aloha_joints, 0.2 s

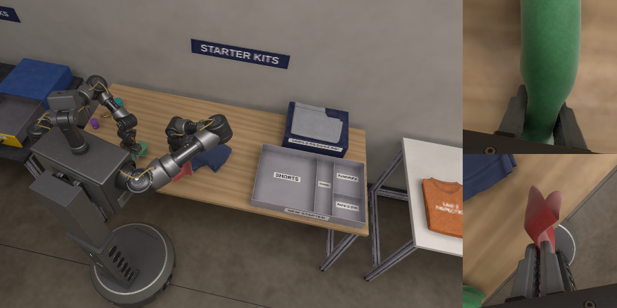R joints 107 31 -119 135 -66 -3 32, 380 -221 221, -1 -1 -100, -36 -93 1, 4. L joints 85 10 -123 114 -60 -18 15, 379 108 67, 0 -1 -100, 9 -100 1, 26. Torso joints 833. Base. Camera -404 -833 1681, 54 23 -81, 44 -89 5
[1.480, 0.183, -2.142, 1.989, -1.051, -0.313, 0.268, 0.24, 1.871, 0.537, -2.075, 2.364, -1.152, -0.048, 0.552, 0.04, 0.833, 0.000, 0.000, 0.000]

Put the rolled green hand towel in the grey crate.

[1.515, 0.181, -2.122, 2.020, -1.078, -0.280, 0.302, 0.21, 1.871, 0.537, -2.075, 2.364, -1.152, -0.049, 0.553, 0.05, 0.833, 0.000, 0.000, 0.000]
